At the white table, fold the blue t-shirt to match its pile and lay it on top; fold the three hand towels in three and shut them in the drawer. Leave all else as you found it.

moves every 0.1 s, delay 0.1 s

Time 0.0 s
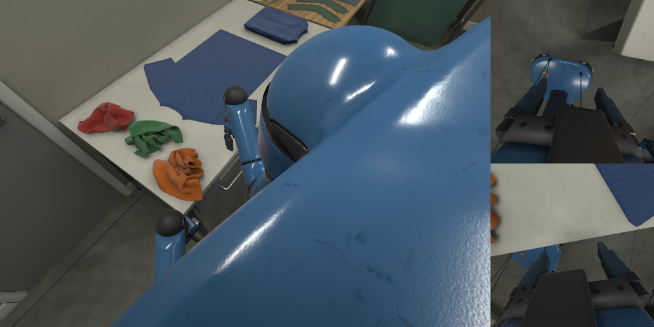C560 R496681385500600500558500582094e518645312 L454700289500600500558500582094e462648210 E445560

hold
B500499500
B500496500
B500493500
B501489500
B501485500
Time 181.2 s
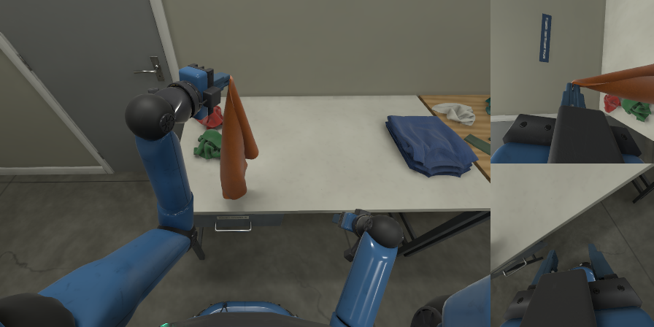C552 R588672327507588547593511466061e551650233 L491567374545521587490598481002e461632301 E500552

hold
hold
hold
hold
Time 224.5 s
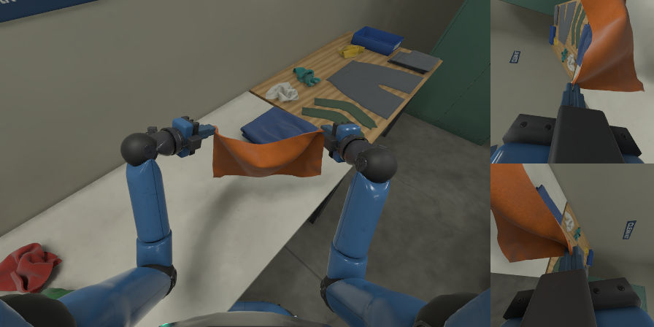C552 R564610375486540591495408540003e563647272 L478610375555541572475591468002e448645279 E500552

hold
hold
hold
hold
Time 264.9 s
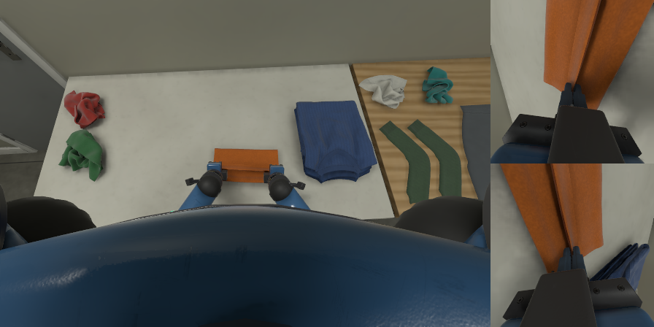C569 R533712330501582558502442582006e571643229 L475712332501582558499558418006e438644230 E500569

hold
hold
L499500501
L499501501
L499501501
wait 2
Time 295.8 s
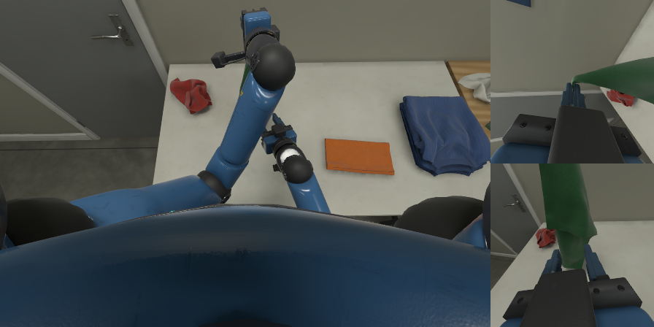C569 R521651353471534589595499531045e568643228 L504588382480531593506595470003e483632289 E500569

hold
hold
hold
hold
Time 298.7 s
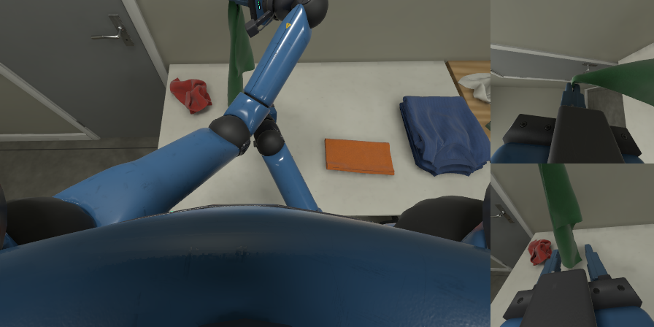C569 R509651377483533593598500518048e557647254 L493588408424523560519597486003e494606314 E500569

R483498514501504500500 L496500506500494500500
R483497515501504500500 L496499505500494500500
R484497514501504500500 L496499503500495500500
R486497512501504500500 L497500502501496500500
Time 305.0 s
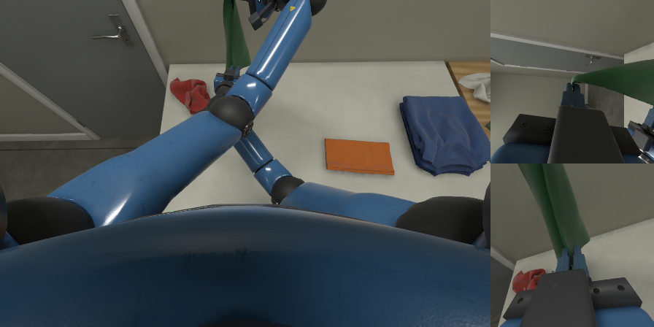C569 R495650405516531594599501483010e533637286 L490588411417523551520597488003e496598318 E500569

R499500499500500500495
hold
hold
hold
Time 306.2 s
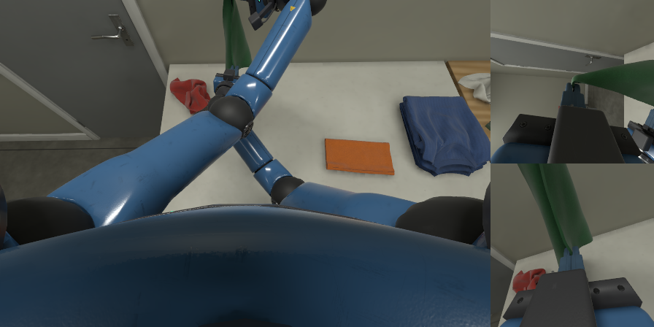C569 R495650405516531594599501483004e533637286 L490588411417523551520597488003e496598318 E500569

hold
hold
hold
hold
hold
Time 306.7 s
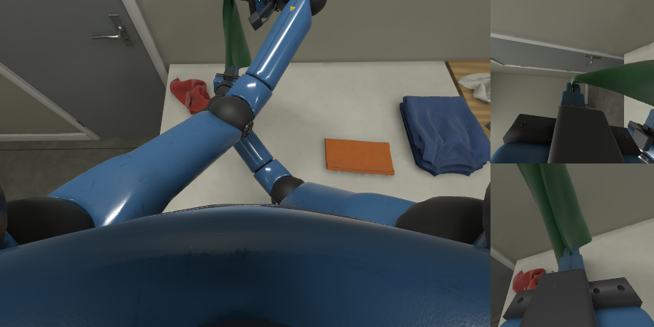C569 R495650405516531594599501483004e533637286 L490588411417523551520597488003e496598318 E500569

hold
hold
hold
hold
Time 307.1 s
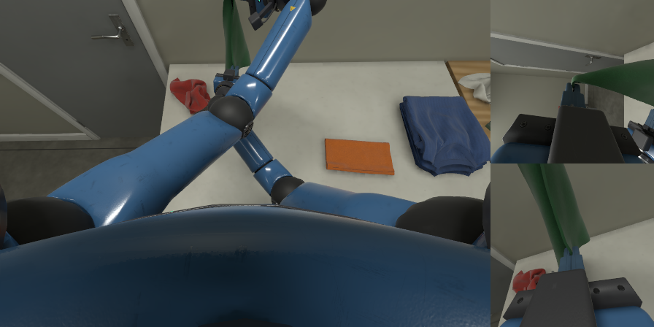C569 R495650405516531594599501483004e533637286 L490588411417523551520597488003e496598318 E500569

hold
hold
hold
hold
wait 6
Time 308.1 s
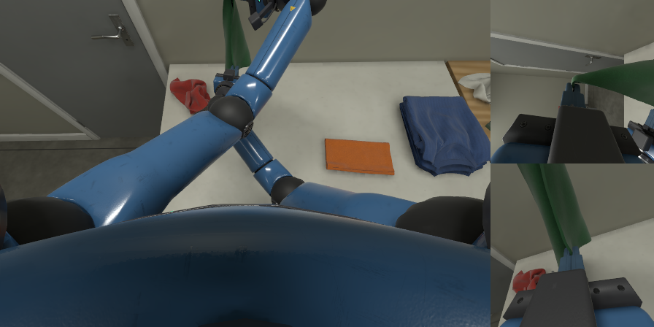C569 R495650405516531594599501483004e533637286 L490588411417523551520597488003e496598318 E500569

hold
hold
hold
hold
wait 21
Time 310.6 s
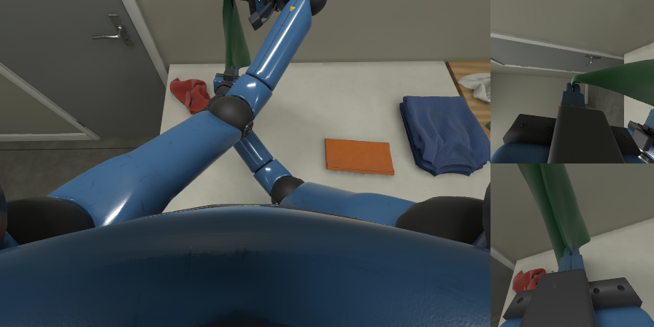C569 R495650405516531594599501483004e533637286 L490588411417523551520597488003e496598318 E500569

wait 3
R503498498500498497500 L498500498500503500500
R507496496499495495500 L495500495500506500500
R510495493499492493500 L491500492500510500500
R512493491500490490500 L489500490500513500500
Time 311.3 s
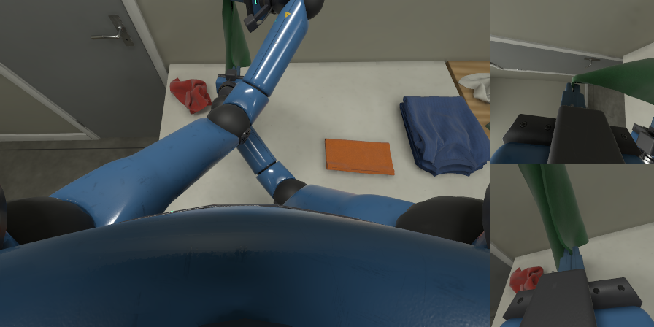C569 R497649403511531594599494490004e536639282 L488588409422524558519597486003e493606315 E500569

R513491491500490489500 L488501489500514500500
R513490491500490489500 L488500489500513499500
R514491492500490488500 L490501491500513499500
R514491493500490488500 L491502492500513500500
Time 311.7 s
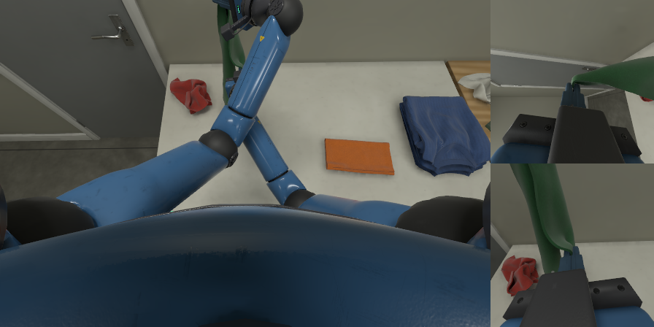C569 R503645400502530595597476506004e543643277 L483588405436525573517597482003e485619307 E500569

R514490494499491489500 L491501492499513500500
R514489495500492489500 L492501492499513500500
R515488495500492488500 L492502492499513500500
R515487495500492487500 L492502492499513500500
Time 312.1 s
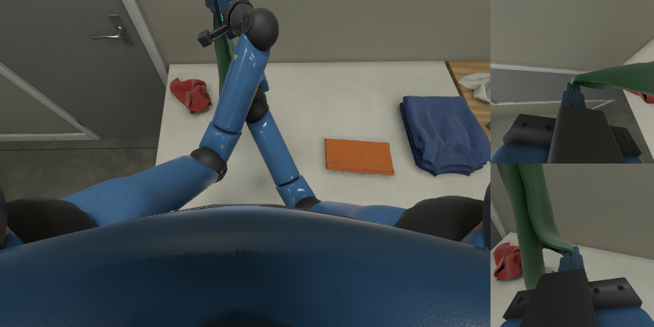C569 R510640397494531595590460519004e547644273 L479589402452526584512597477003e478628301 E500569

R516486495500493487500 L493502492498513500500
R516484496500494487500 L494502492498513500500
R516483496501494486500 L494502493498513500500
R517483496501494486500 L494503493498513500500
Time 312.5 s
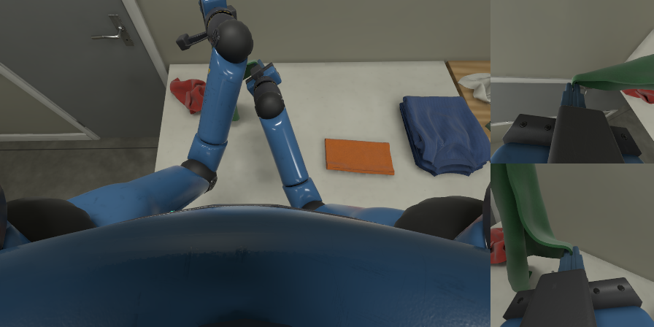C569 R517633395491532594577443527004e550645271 L477590398470528591507596473003e471633296 E500569

R517483497500494486500 L495504493498513500500
R515482497501494486500 L495504493498513499500
R514481496501495486500 L495503493499513499500
R513481496501495486500 L496503493499512499500
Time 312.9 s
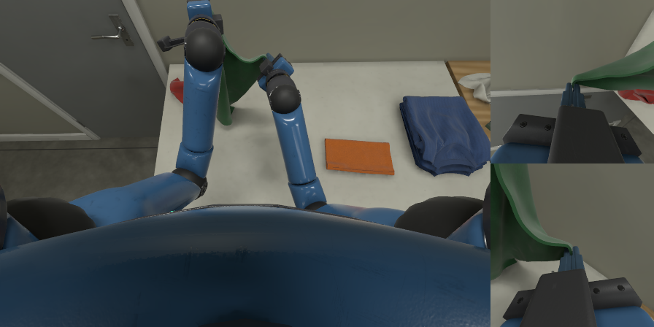C569 R524626394489533594561428533004e551645272 L474592395489531594502595469003e464636292 E500569

R511480497501495486500 L497503494499511498500
R510480497501495486500 L497504494498511498500
R510479496500495486500 L497504494498511498500
R509479496500496486500 L498504494499511497500
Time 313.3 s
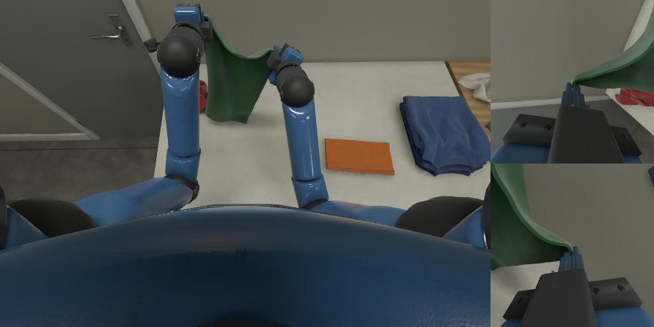C569 R528617392489535593541416536004e551644275 L473594393506533594500594467003e459638290 E500569

R508479496500496486500 L498505495499511497500
R507478496500496486500 L498504495498511496500
R507477497501496486500 L499505495498510496500
R506477497501496486500 L499505495498510496500
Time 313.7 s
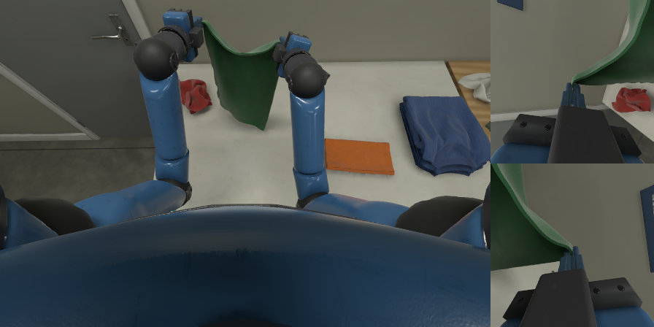C569 R532607391491536593520409537004e551642281 L472596390523534591499594465003e454639288 E500569

R505479497500497487500 L499505496498509496500
R505481497500498489500 L499504496499507497500
R503485498500498491500 L500503497499506497500
R502490498500499494500 L500501498499504498500
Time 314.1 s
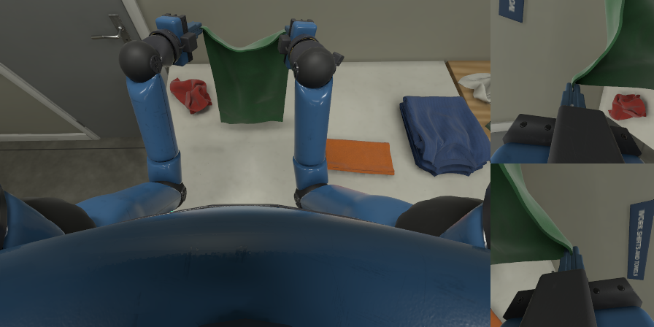C569 R534599389494538592502407538004e549640287 L472598389535534587500593463003e451640287 E500569

R501495499500499497500
hold
hold
hold
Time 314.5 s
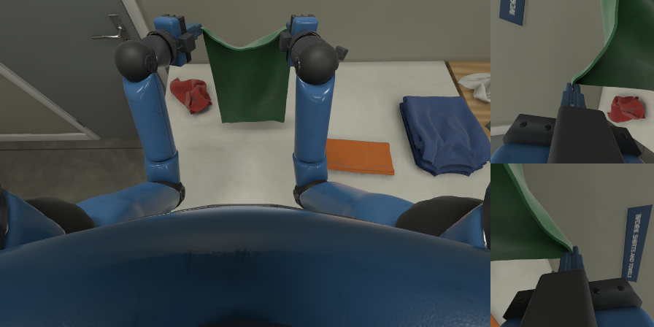C569 R534598389494538592499407538004e549639288 L472598389536535587500593463003e450640287 E500569

hold
hold
hold
hold
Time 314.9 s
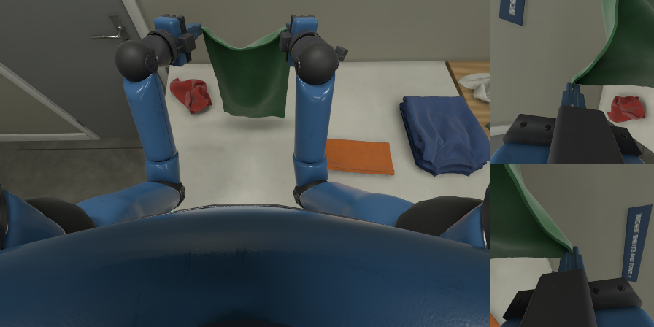C569 R534598389494538592499407538004e549639288 L472598389536535587500593463003e450640287 E500569

hold
hold
hold
hold
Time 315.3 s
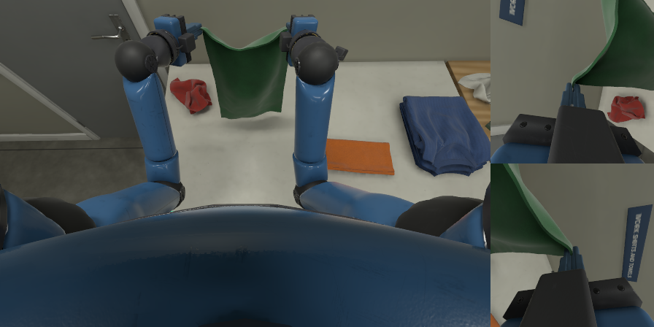C569 R534598389494538592499407538004e549639288 L472598389536535587500593463003e450640287 E500569

hold
hold
hold
hold
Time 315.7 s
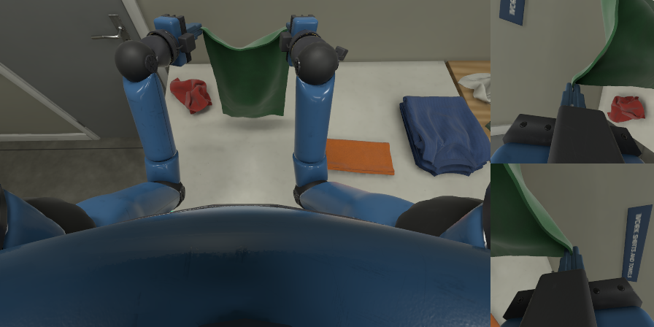C569 R534598389494538592499407538004e549639288 L472598389536535587500593463003e450640287 E500569

hold
hold
hold
hold
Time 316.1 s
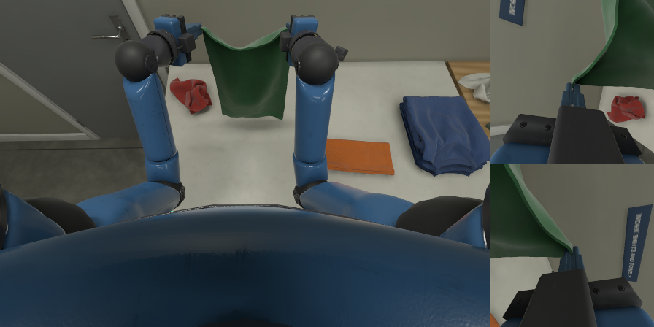C569 R534598389494538592499407538004e549639288 L472598389536535587500593463003e450640287 E500569

hold
hold
hold
hold
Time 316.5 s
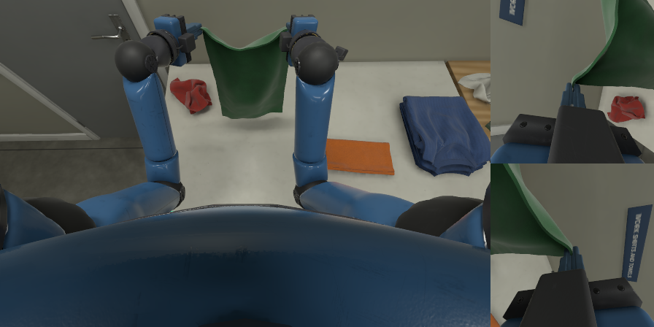C569 R534598389494538592499407538004e549639288 L472598389536535587500593463003e450640287 E500569

hold
hold
hold
hold
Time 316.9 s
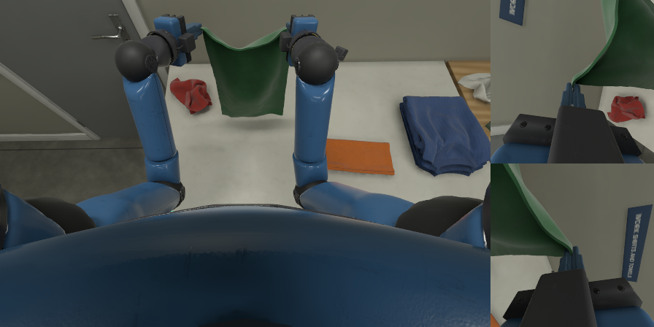C569 R534598389494538592499407538004e549639288 L472598389536535587500593463003e450640287 E500569

hold
hold
hold
hold
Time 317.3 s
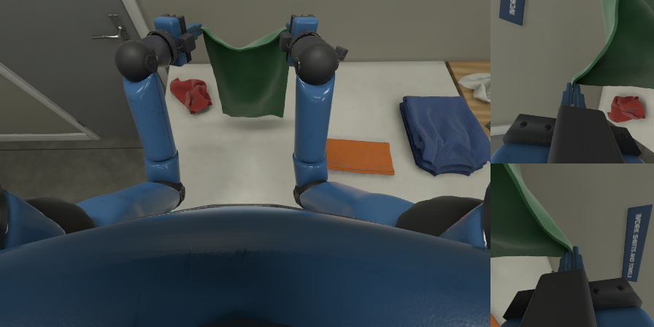C569 R534598389494538592499407538004e549639288 L472598389536535587500593463003e450640287 E500569

hold
hold
hold
hold
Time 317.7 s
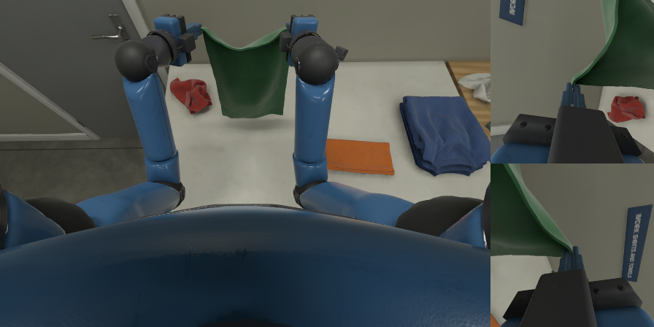C569 R534598389494538592499407538004e549639288 L472598389536535587500593463003e450640287 E500569

hold
hold
hold
hold
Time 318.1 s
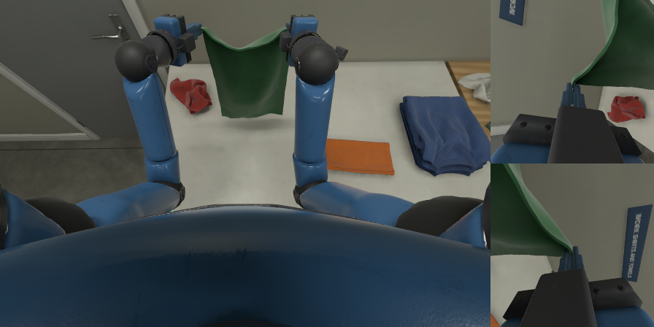C569 R534598389494538592499407538004e549639288 L472598389536535587500593463003e450640287 E500569

hold
hold
hold
hold
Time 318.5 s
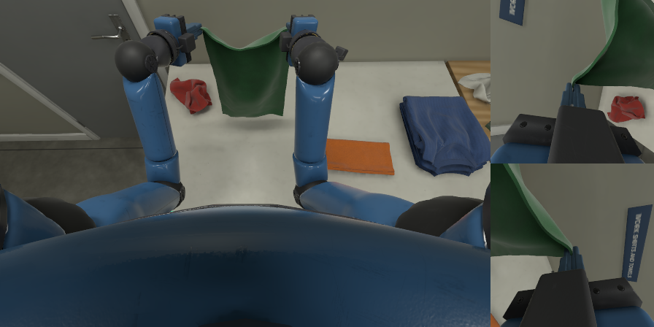C569 R534598389494538592499407538004e549639288 L472598389536535587500593463003e450640287 E500569

hold
B500499500
B502492500
B506479501
